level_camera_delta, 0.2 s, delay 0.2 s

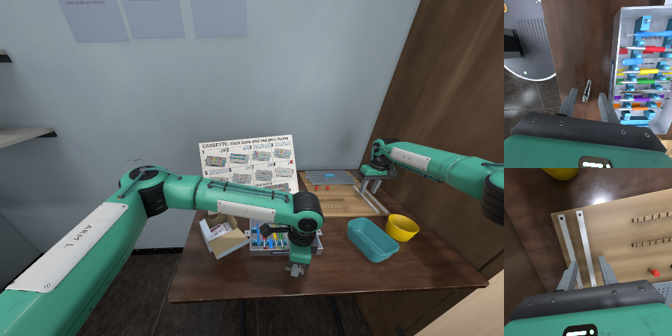R 521 470 603, 0 100 0, -100 0 -3, 42. L 124 490 285, 1 100 0, 19 0 98, 42. Base. Camera 1298, 0 50 86, 100 0 0

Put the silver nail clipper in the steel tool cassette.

R499500499 L500503500500501500482 B500500500
